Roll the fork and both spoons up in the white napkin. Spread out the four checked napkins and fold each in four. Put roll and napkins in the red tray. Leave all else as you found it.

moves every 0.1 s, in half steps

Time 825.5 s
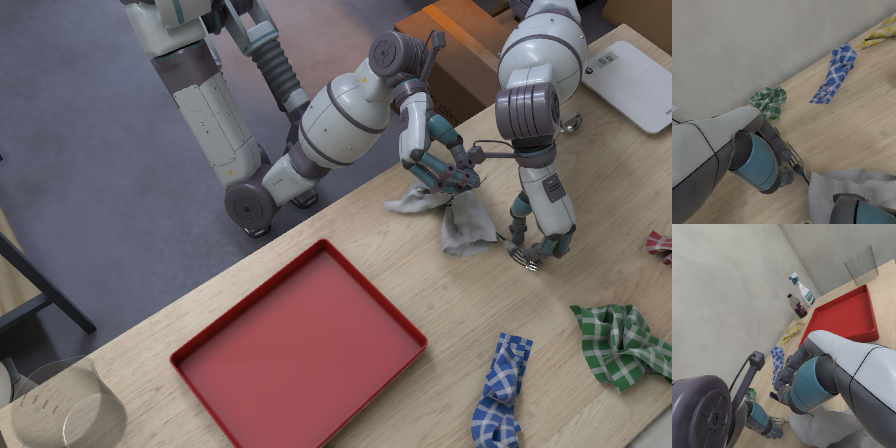C561 R552704385577535447443504418000t520553651i532561654m507560652e454771420 L581732371496600496441501581011t521458653i530427654m506426654e604703503

Rt503519491i498486493m500496498 Li500492503
Rt502512494i498491495m499498499
Rt501504497i497496498m499501500
Rt500497500i497502500m499503501
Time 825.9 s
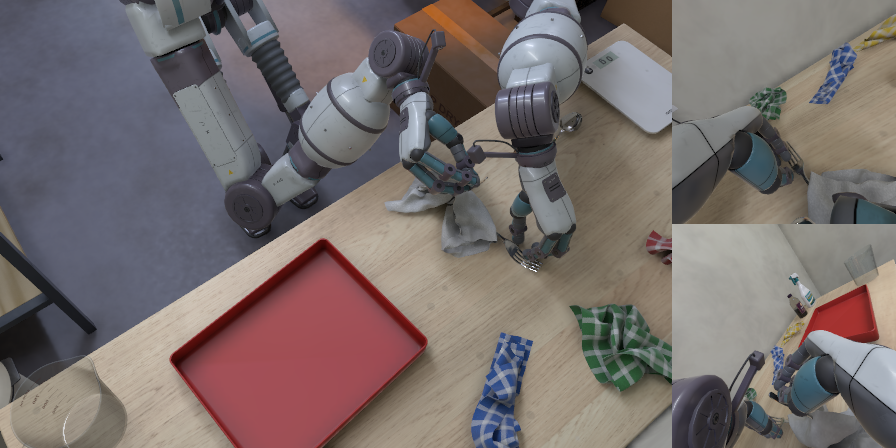C561 R552704386577535447443504418000t520552650i532562653m506561652e454771420 L581732371496600496441501581011t522458653i529426655m506426654e604703503

Rt500494501i499503501m499504502
Ri500502501 Li501493501
Rm500501501
Rt501509498i499493498m501497499
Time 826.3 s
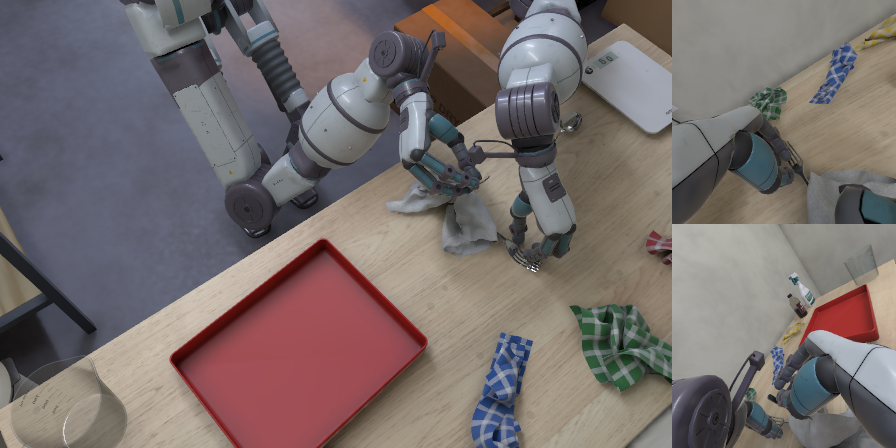C561 R552704385577535447443504418000t520547651i531564654m505564654e454771420 L581732371496600496441501581012t522458653i530425655m506426654e604703503

Rt503521492i499485493m501492496
Rt504528489i498481491m501490495
Rt503520491i498486493m501494496
Rt503511495i499491496m501497499
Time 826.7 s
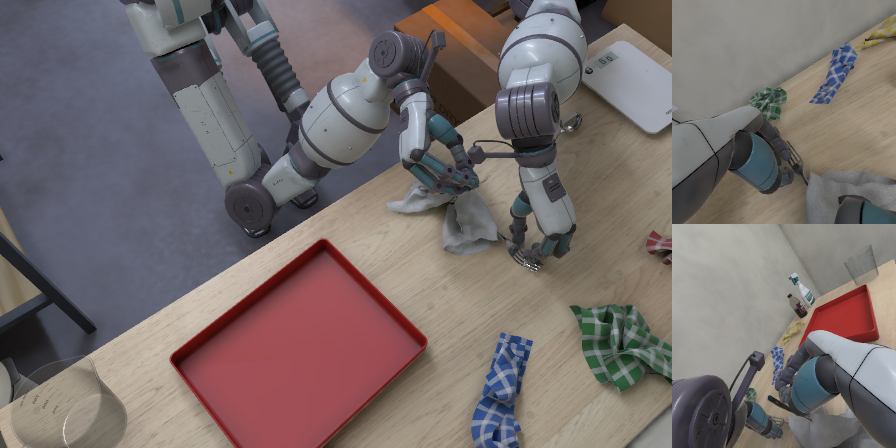C561 R552704385577535447443504418000t520554649i532561653m505561652e454771420 L581732371496600496441501581012t522458653i530425655m506426654e604703503

Rt502504498i501495498m501500500
Rt500496501i498502501m500502501 Li500495502
Rt500492502i499504501m499503501
Ri500503501
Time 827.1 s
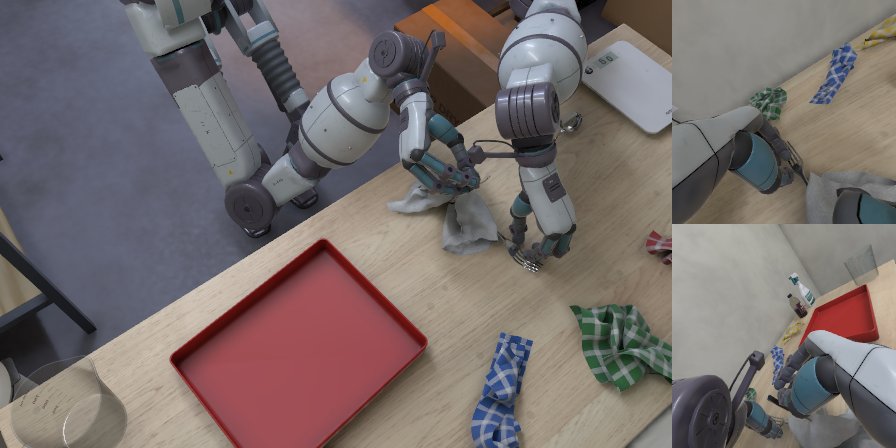C561 R552704385577535447443504418000t519550650i532563654m505563654e454771420 L581732371496600496441501581012t522458653i530425655m506426654e604703503

Rm500501501
Rt501509498i499493498m501497499 Li500495501
Rt503523492i498484493m501493496
Rt504529488i498481491m501490495 Li500496501
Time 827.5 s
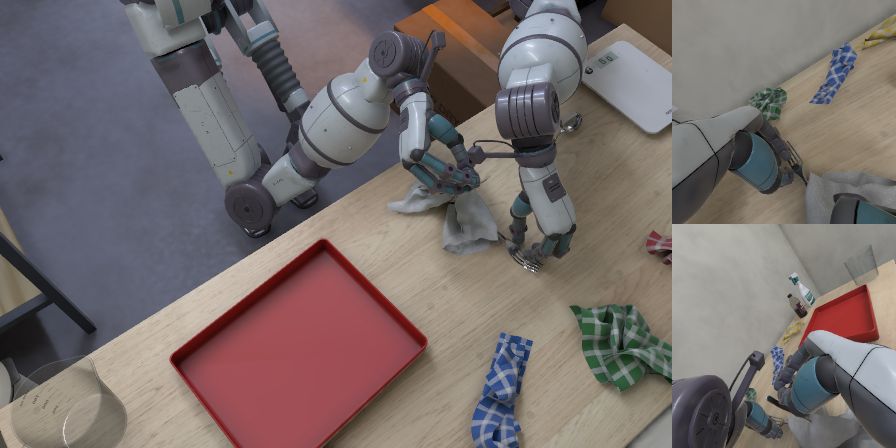C561 R552704385577535447443504418000t520552650i532561653m505561653e454771420 L581732371496600496441501581012t521458653i530425655m506426654e604703503

Rt503519492i498487494m501494497
Rt503511495i502491496m501497499
Rt504504498i505495498m500500499
Rt501496501i500501501m499502501
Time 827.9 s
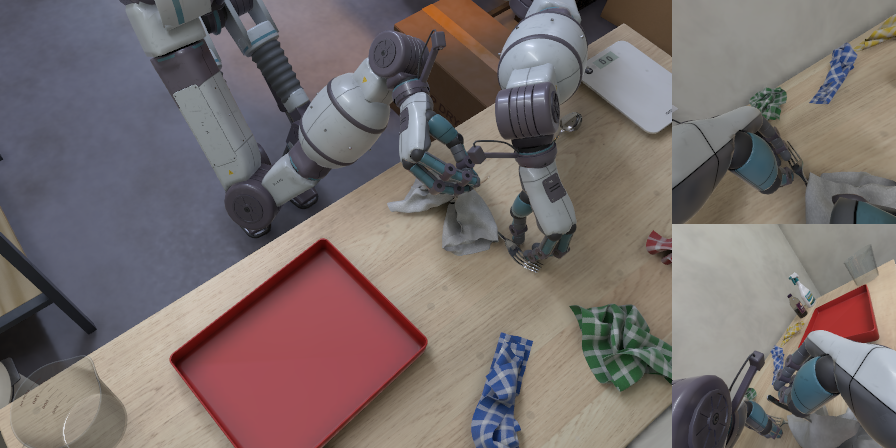C561 R552704385577535447443504418000t520552649i532562653m506562653e454771420 L581732371496600496441501581012t521458653i530425655m506426654e604703503

Rt500492502i499504502m499503502
Rm500502501 Li501497501
Rt501500500i500499499m501500500
Rt502516495i499489495m501495497
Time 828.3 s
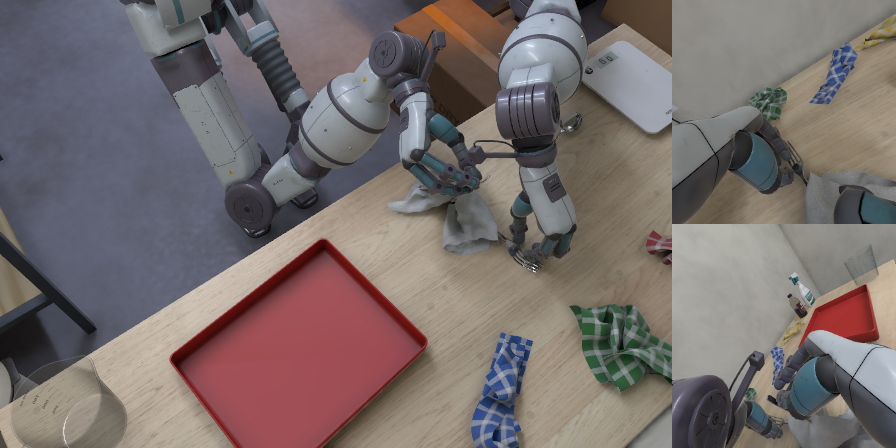C561 R552704385577535447443504418000t520546651i531564655m505564654e454771420 L581732371496600496441501581012t522458653i530425655m506426654e604703503

Rt504528489i498482491m501491495 Li500497501
hold
Rt503514494i496491496m500495498
Rt501503499i495500500m500498499 Li500497501
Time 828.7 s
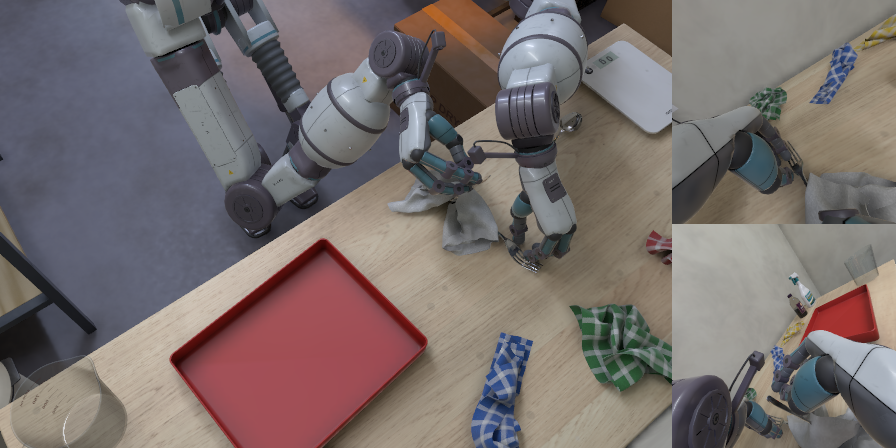C561 R552704385577535447443504418000t520557648i534558652m505562653e454771420 L581732371496600496441501581012t521458653i530425655m506426654e604703503

Rt501496501i496504502m500500501 Li500498501
Rt501489503i499506502m500502501
Rt501490503m500502501
hold
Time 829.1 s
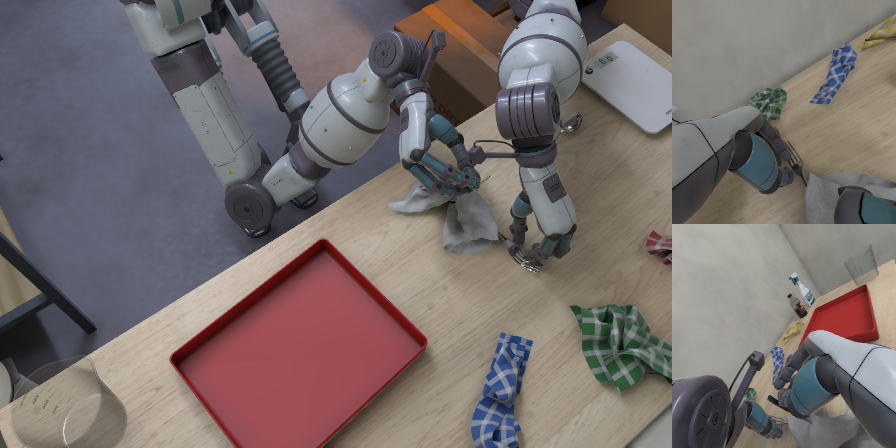C561 R552704385577535447443504418000t519547651i532564655m505564654e454771420 L581732371496600496441501581012t521458653i530426655m506426654e604703503

Rt501500500i500498500m500499500
Rt502515495i499489496m501495498
Rt504527489i498482491m501491495
Rm501492495
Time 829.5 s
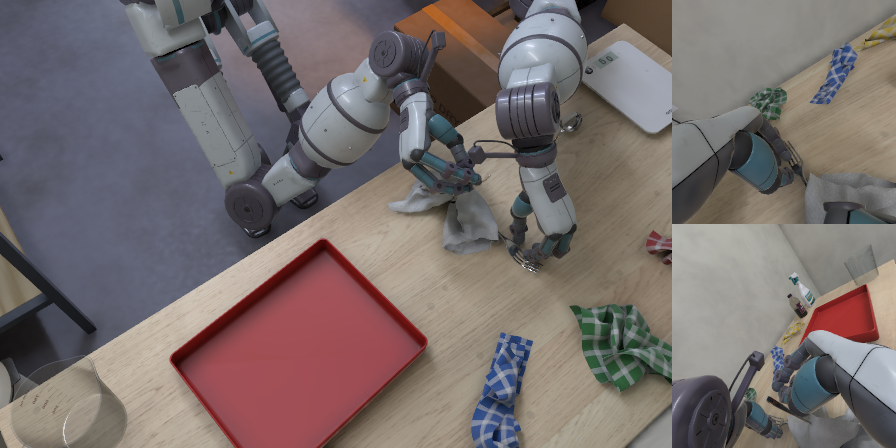C561 R552704385577535447443504418000t520553649i535558653m505561653e454771420 L581732371496600496441501581012t521458653i530426655m506426654e604703503

Rt503513494i496493496m501496497
Rt501503499i496501501m501498499 Li499497500
Rt500495501i496504502m500500501
Rt500489503i498506502m499502501
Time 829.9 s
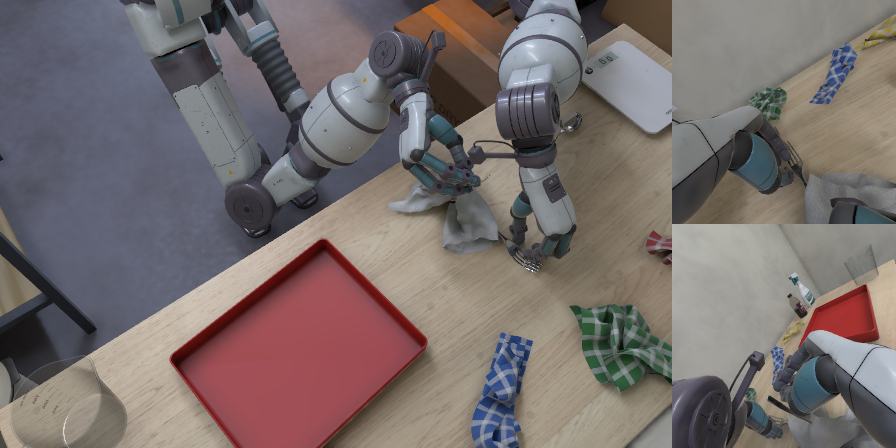C561 R552704385577535447443504418000t518555648i532560653m505563654e454771420 L581733371496600496441501581012t521458653i529426654m506426654e604703503

Rt500489503i500505502 Lt500501499
L502514500i500498501
Rt501500501i500499500m500499500
Rt503515495i499489495m501495497 Li501498501
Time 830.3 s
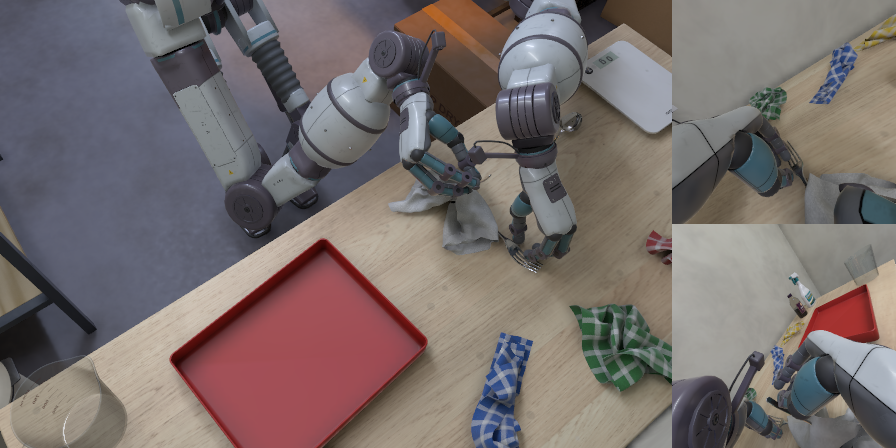C561 R552704385577535447443504418000t519548651i532563655m505564654e454771420 L582733371496600496441501581013t521459653i529426654m506426654e604703503

Rt505527489i498482491m501491495
Rt504525488i497483491m501491495
Rt503518492i495490495m501494497
Rt502506498i497496499m501496499 Lt500499501i500497502
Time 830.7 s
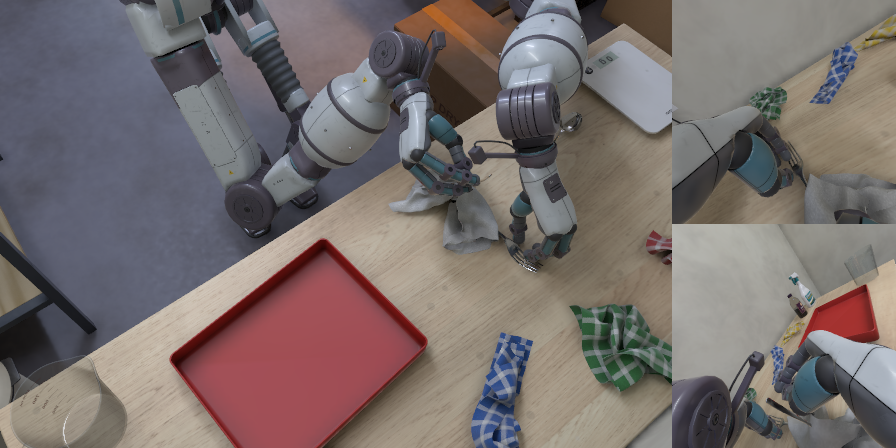C561 R552704385577535447443504418000t518559647i532558652m504562653e454771420 L582733371496600496441501581012t521459653i530426654m506426654e604703503

Rt503499500i501498500m501498500
Rt500492503i499504502m501500501
Rt500487504i500507503m500503502
Rt500488503m500503501
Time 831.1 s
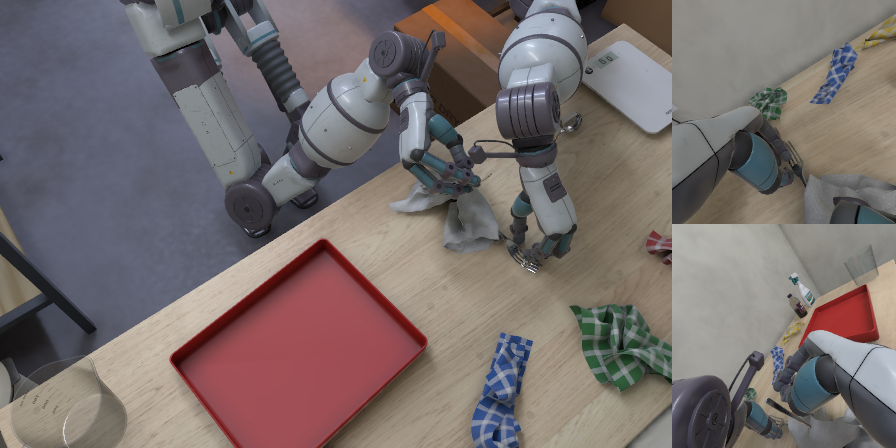C561 R552704385577535447443504418000t518553649i533563655m505564655e454771420 L582732371496600496441501581012t521458653i530426655m506426654e604703503

Rt500488503
Rt501502499i500497499m500498499
Rt503518494i498487494m501494497 Li500496500
Rt505529488i497480489m501490494
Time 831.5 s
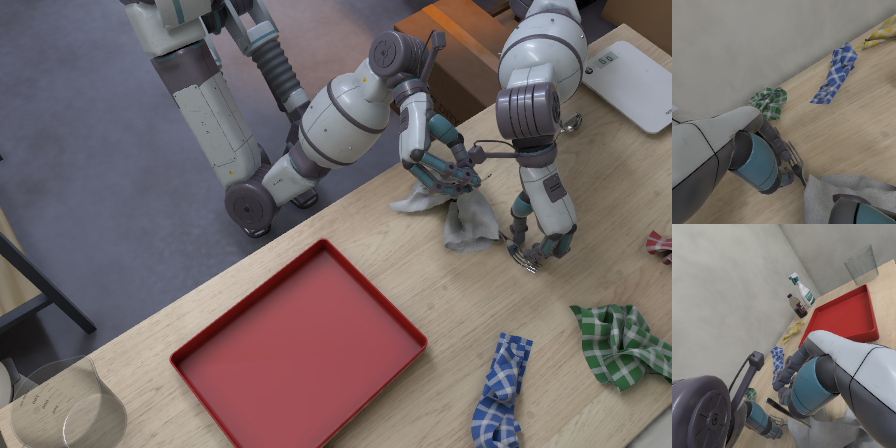C561 R552704385577535447443504418000t519553649i532560653m505562653e454771420 L582732371496600496441501581012t521458653i530426655m506426654e604703503

Ri497484491m501492495
Rt504514494i502489495m501495498 Lt501500499
Rt505507497i506492497m501497499
Rt504500500i506497500m501500500
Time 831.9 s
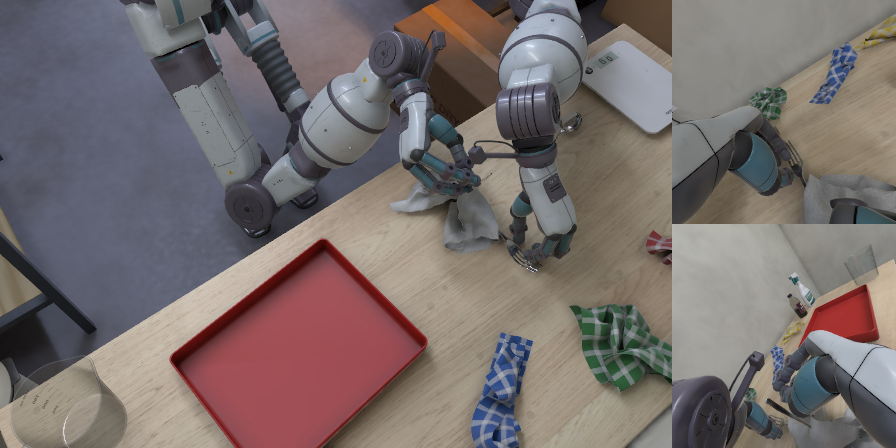C561 R552704385577535447443504418000t519555648i534560653m504562654e454771420 L582733371496600496441501581012t521458653i530425654m506426654e604703503

Rt500492502i499504502m500502501 Lt501500500
Rt500490502i499506502m500503501
Rt500492502m500502501
Rt501503500i499497499m501498499
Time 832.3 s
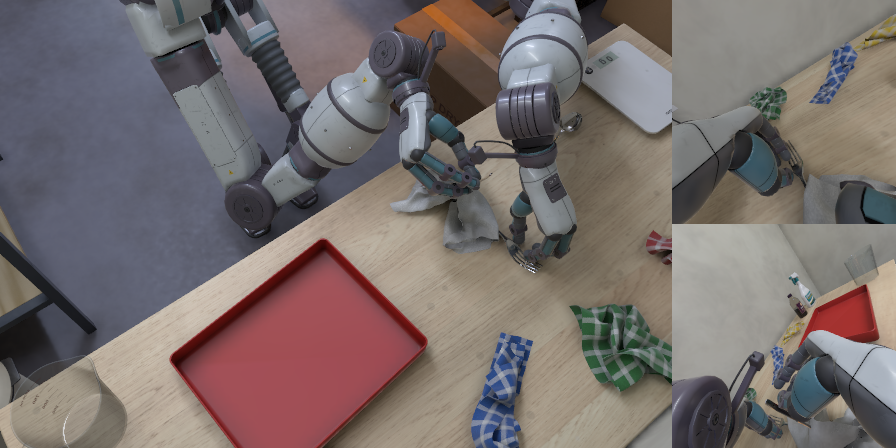C561 R552704385577535447443504418000t519546650i532565655m504565655e454771420 L582733371496600496441501581012t521458653i530425654m506426654e604703503

Rt503518495i498487495m501493497 Lt501500501i500498502
Rt505529488i497480490m501490494
Rt504524489
Rt504515493i501488494m501495497
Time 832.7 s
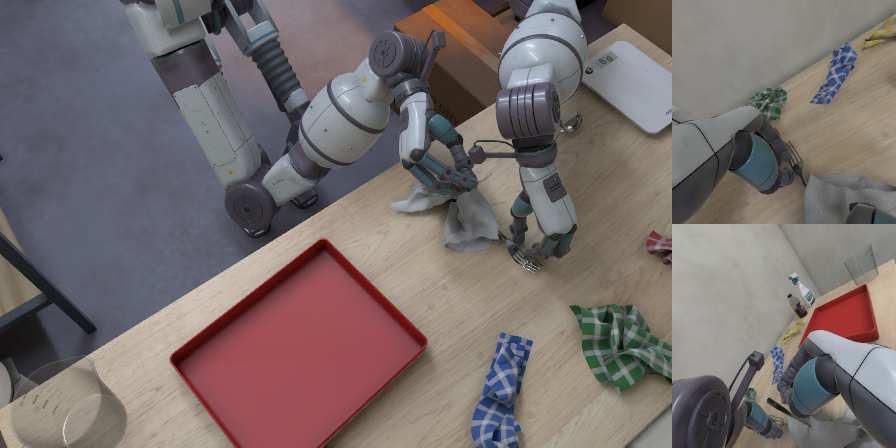C561 R552704385577535447443504418000t516554648i525562653m504561653e454771420 L582732371496600496441501581012t522459654i530426655m506426654e604703503

Rt505508497i506492497m502498499 Lt500499500
Rt503500500i505497500m501500501
Rt500492502i500503502m500502502
Rt500491502i499504502m500502501 Li500496500
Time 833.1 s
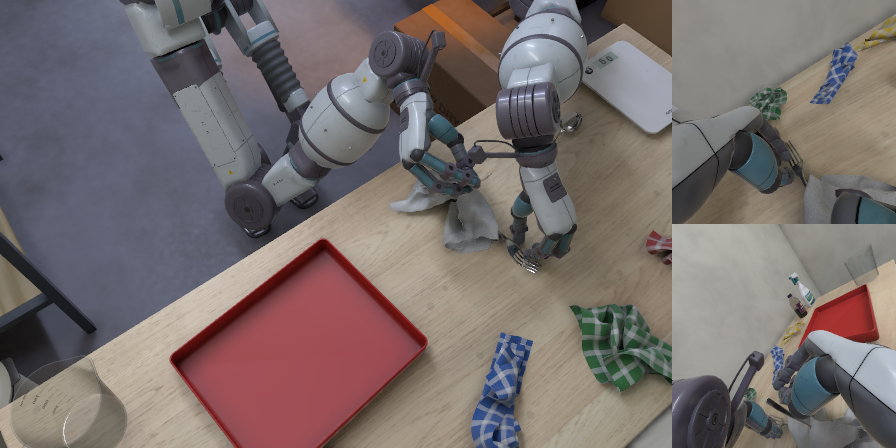C561 R552704385577535447443504418000t519550649i533563655m505563654e454771420 L582732371496600496441501581011t521458654i530426655m506426654e604703503

hold
Rt501503499i499497498m500499499
Rt503518495i498487494m501494497 Lt500500499
Rt505529489i498481490m501490495
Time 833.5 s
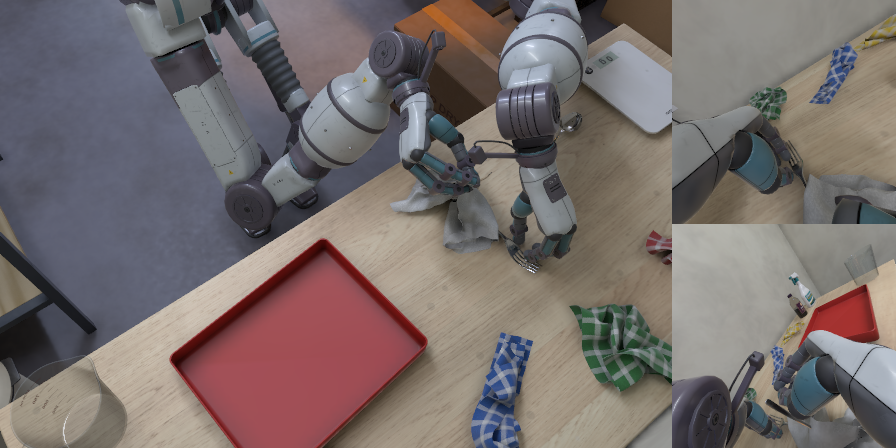C561 R552704385577535447443504418000t520552649i531561653m505561653e454771420 L582733371496600496441501581012t521458653i530425654m506426654e604703503

Rt503521491i498486493m501493496 Li501497501
Rt504512495i502490495m501496498
Rt504505498i505494498m501499499
Rt501497501i498501501m500501501
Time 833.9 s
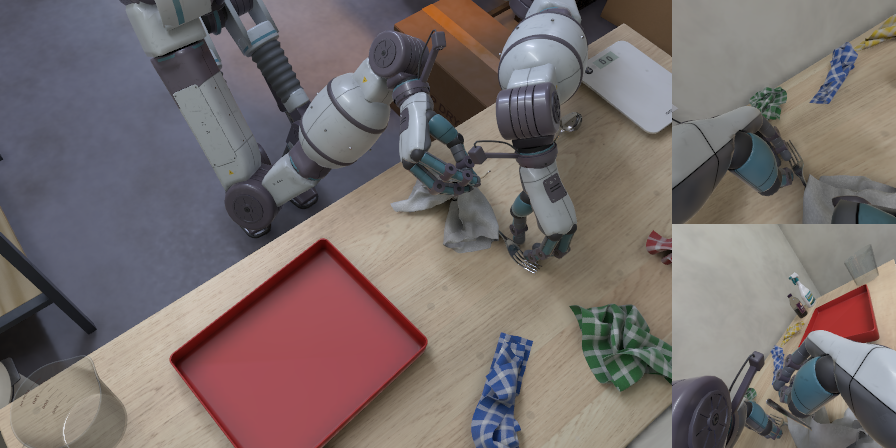C561 R552704385577535447443504418000t520554648i533561653m505562653e454771420 L582733371496600496441501581012t521458653i530425654m506426654e604703503

Rt500491502i499505502m500503501
Rt500492502 Li500498501
R504502500498502500500t500492502i501505501m500504501
R507502507498506502500t500489502i500512502m500512501
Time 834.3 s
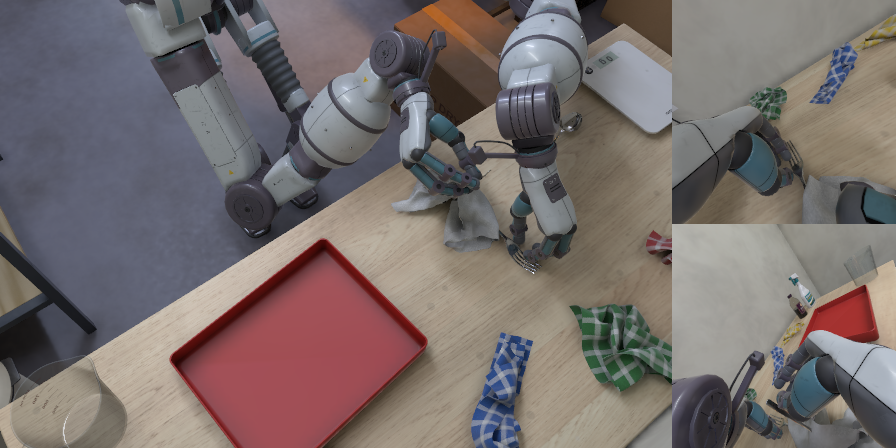C561 R553704386577535446442503419002t519544651i532567655m505566655e454771420 L582732371496600496441501581012t521458653i530426654m506426654e604703503

R511502513497510506500t501485502i500520502m500519501 Li499498501
R514504517497512506500t501486501i499520501m500518500 Lt500500501i499497502
R516504520495512506500t501488501i498511499
R516506518495514508500t501492501e530484503 Lt502500501
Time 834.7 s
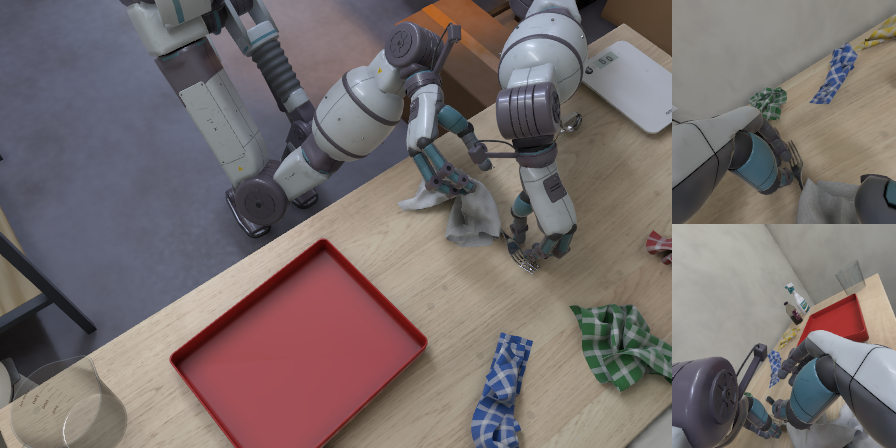C561 R555704389570536439435498424038t520528652i531587656m505586655e460770421 L582732371496600496441501581012t520458653i529426655m506426654e604703503

R515504515497512508500t501498501i499500499e528484501 Lt503500500i500497501
R513502513497510506500t500502500i500500499e524488502
R507502509t500503500e514494503
Rt500503500i499499499 Li500496500
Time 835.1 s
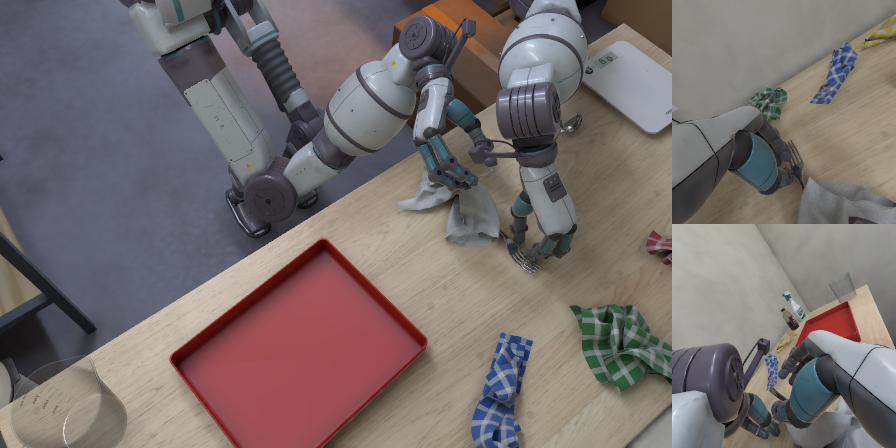C561 R557705392565537434431494428038t521529653i530587655m505586655e464767422 L582732371496600496441501581012t521458653i529426655m506426654e605703503

R502502498m501500500 Lt502500500
hold
hold
Li501497501
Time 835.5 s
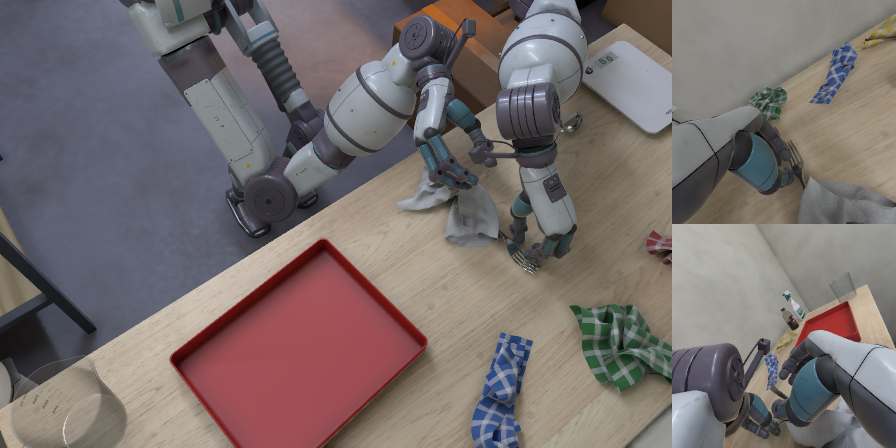C561 R557705392566537434431495428036t521530653i529586654m506586655e464767422 L582733371496600496441501581012t522458653i530426654m506426654e604703503

R505504494
R511508487
R518512482
R518512480
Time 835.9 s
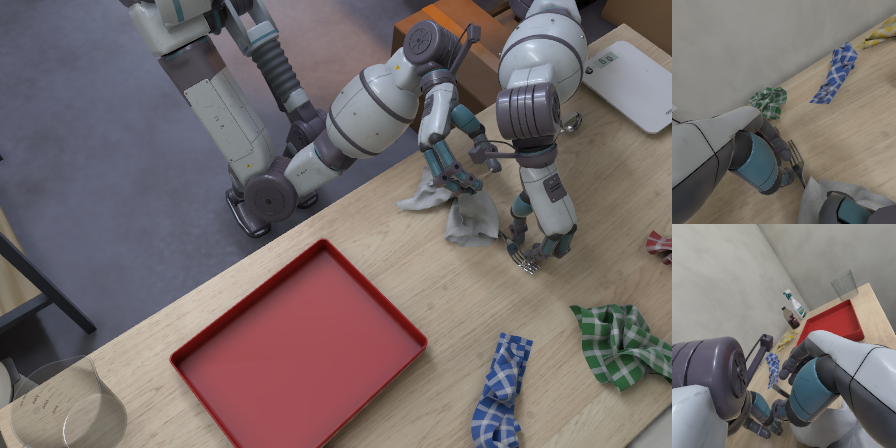C561 R559706389566537434431495428036t521530653i529586654m506586655e464767422 L582733371496600496441501581012t522459653i530426654m506426654e604703503

R513510485
Li500497501
R504502498
Lt500499500
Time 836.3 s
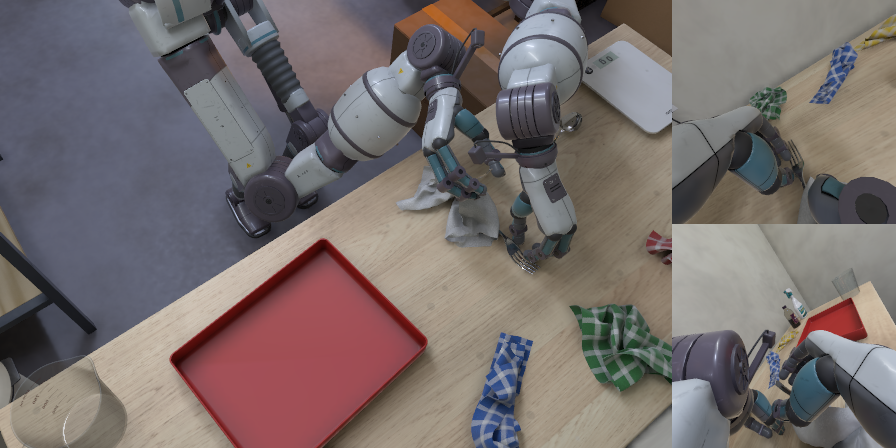C561 R560707388566537434431495428036t521530653i529586654m506586655e464767422 L582733371496600496441501581012t522458653i530426654m506426654e604703503

hold
R500502498 Li499497501
Li499497502
hold
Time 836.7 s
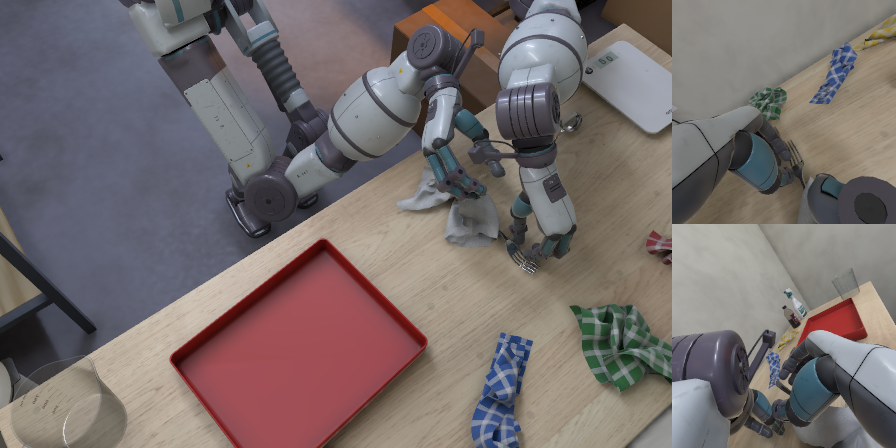C561 R560707388566537434431495428036t521530653i529586654m506586655e464767422 L581732371496600496441501581011t521458653i529426655m506426654e604703503

Rt500499500i500501500m500499499
Rt500503500i500497500m500496499 Li500497501
Rt500504500i500496500m500495500
hold
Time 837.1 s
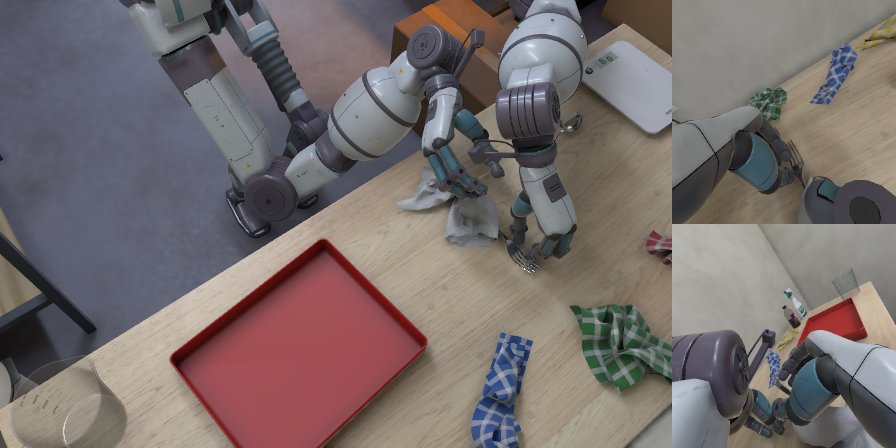C561 R560707388566537434431495428029t521533653i529583654m506582654e464767422 L581732371496600496441501581011t521458653i529426655m506426654e604703503

Rt500504500i500496500m500496500
Rt500503500i500496500m500495500 Lt500501500i501497500
Rt500503500i500496500m500495500
Rt500503500i500496500m500495500
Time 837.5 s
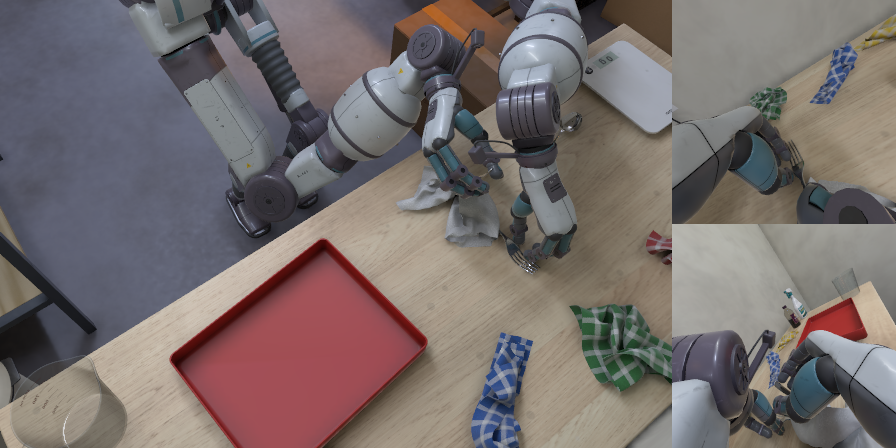C561 R560707388566537434431495428021t521536653i529578654m506576654e464767422 L582733371496600496441501581012t521459653i530426654m506426654e605703503

Rt500504500i500496500m500495500
Rt500504500i500496500m500495500 Li500497501
Rt500504500i500496500m500495500
Rt500498500i500496500m500495500 Lt500499500
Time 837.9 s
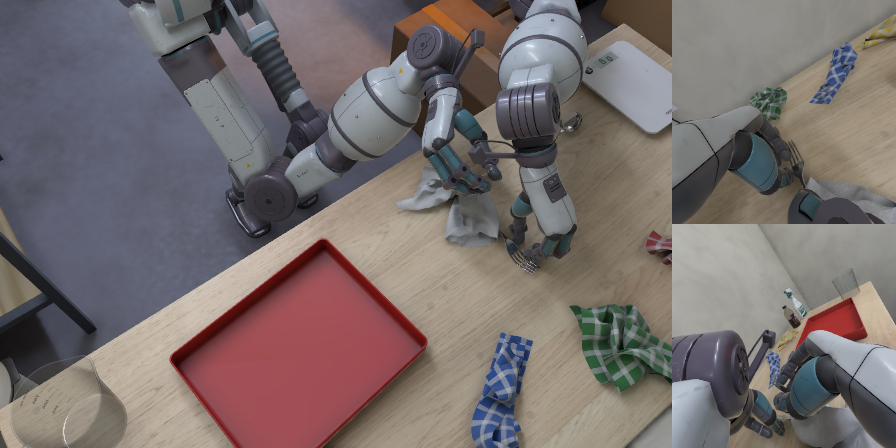C561 R560707388566537434431495428011t522541653i529573654m506570655e464767422 L582733371496600496441501581012t521459653i530426654m506426654e604703503

Ri500496500m500495500
Ri500496500m500495500
Rt500499500i501495500
Ri501495500
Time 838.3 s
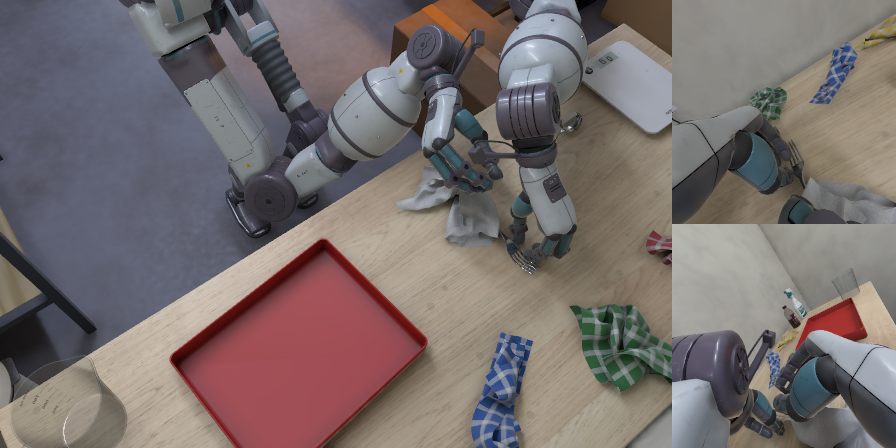C561 R560707388566537434431495428009t522538653i530569655m506565655e464767422 L582733371496600496441501581012t521458653i530426654m506426654e604703503

Rt500501500i500497500
Rt501510498i499496498m500497499 Li499497501
Rt500502500i500498500m499500500
Rt500504500
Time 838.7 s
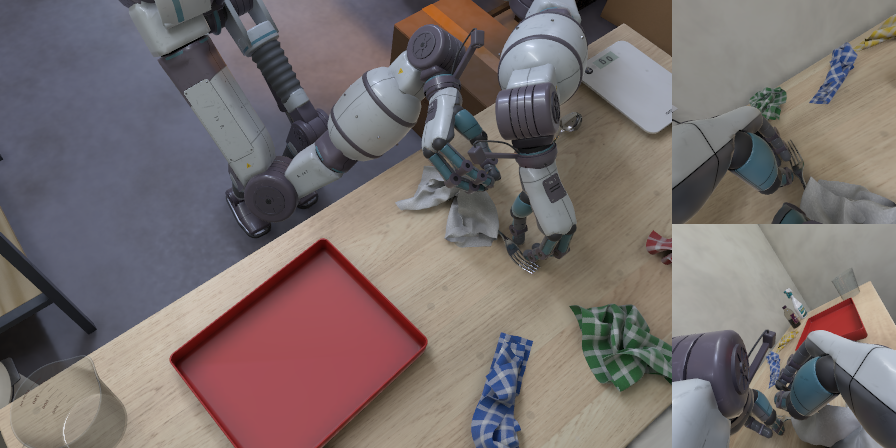C561 R560707388566537434431495428001t522542652i530564654m506563654e464767422 L581733371496600496441501581012t521458653i529426654m506426654e604703503

Rt500508498i500495498m500498499
Rt502522493i499486494m501493497
Rt503530487i499480490m501488494 Li501497502
hold
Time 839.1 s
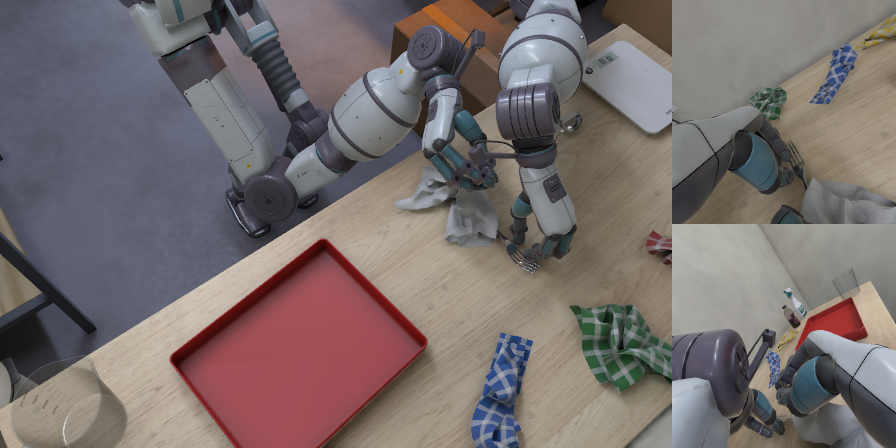C561 R560707388566537434431495428000t521550651i529562653m506557651e464767422 L582732371496600496441501581011t521458653i530427654m506426654e604703503

Rt504526489
Rm501494497
Ri501480491 Li500494501
Rt505526489m501493497
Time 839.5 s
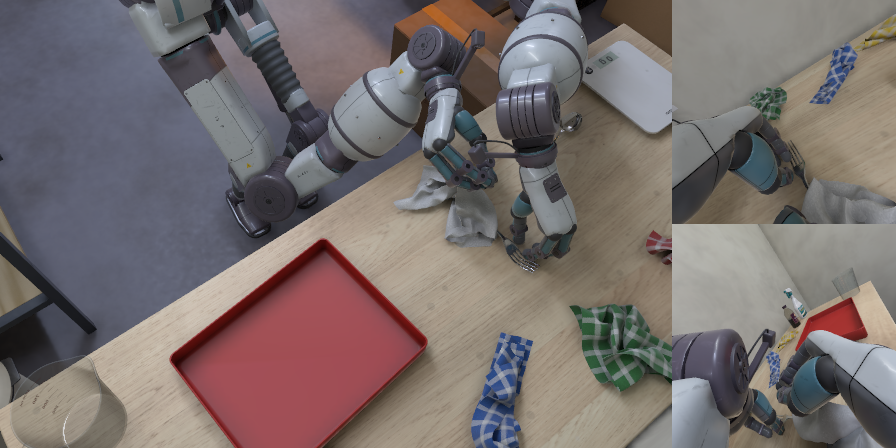C561 R560707388566537434431495428000t521550651i528562654m505557651e464767422 L581732371496600496441501581011t521458653i530428654m506426654e604703503

Ri501479491
Li500494502
Rt505527488i501478490 Li500493502
hold
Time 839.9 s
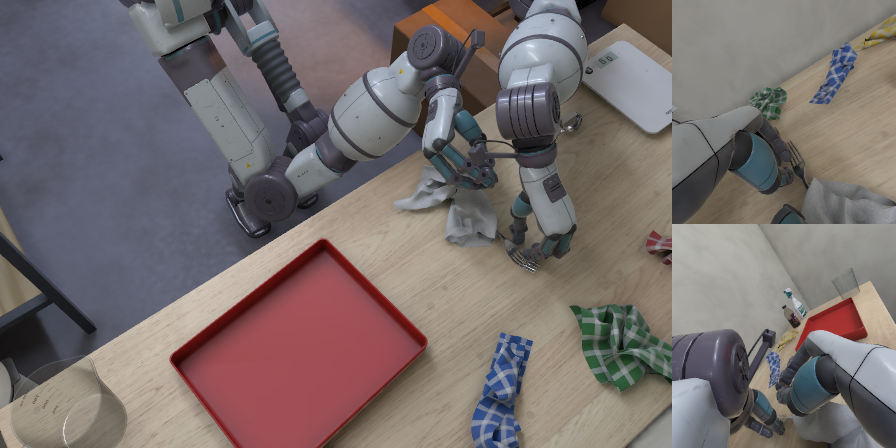C561 R560707388566537434431495428000t521550651i528562654m505555651e464767422 L581732371496600496441501581011t521458653i530427654m506426654e604703503

hold
hold
Li500492502
hold
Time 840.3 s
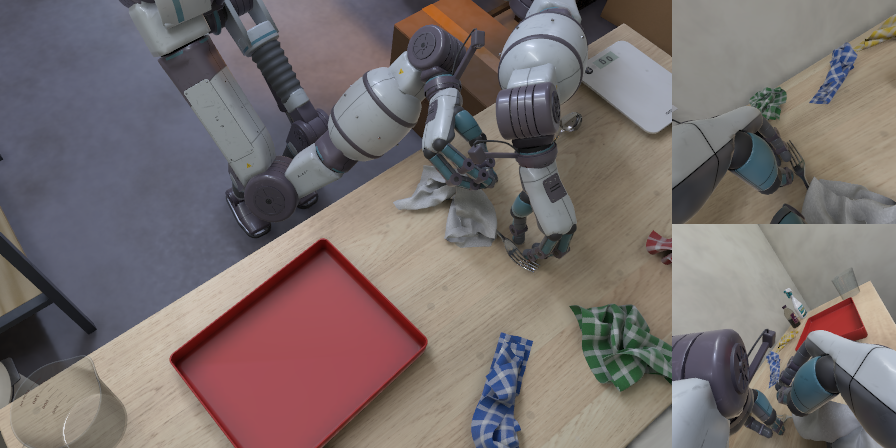C561 R560707388566537434431495428000t521550651i528562654m505555651e464767422 L581732371496600496441501581011t521458653i530427654m506426654e604703503

Li501492502
Rt505528488
hold
hold
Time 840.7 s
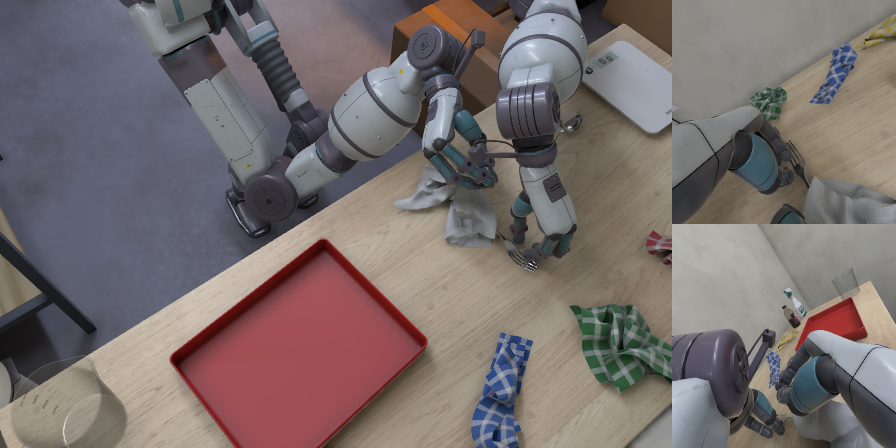C561 R560707388566537434431495428000t520550651i528562654m505555652e464767422 L581732371496600496441501581011t521458653i530427654m506426654e604703503

Ri500478490 Li500492502
hold
hold
hold
